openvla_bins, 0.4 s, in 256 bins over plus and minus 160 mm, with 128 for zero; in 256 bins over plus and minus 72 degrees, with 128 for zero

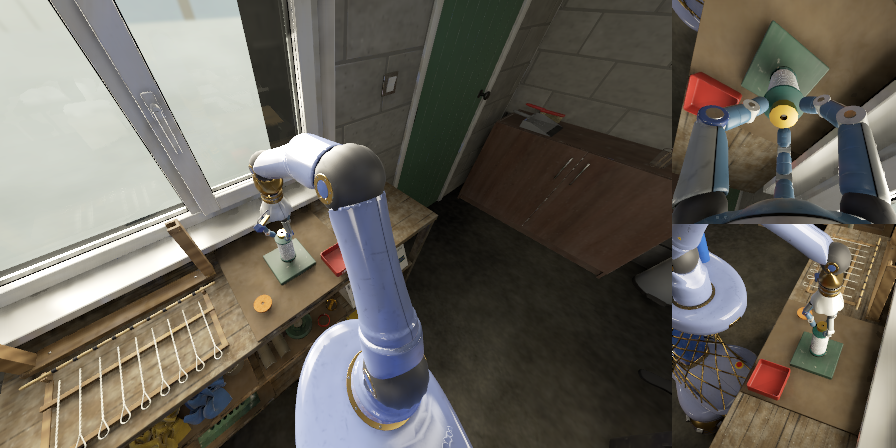R -178 27 738, -1 68 73, -67 -54 50, 41, tips 0 -29 146, 25 14 146, -24 14 146. Base. Camera 743, 0 -68 -73

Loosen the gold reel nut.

128 127 128 127 191 194 74 128 128 128 128 128 128 128 128 128 128 128 128
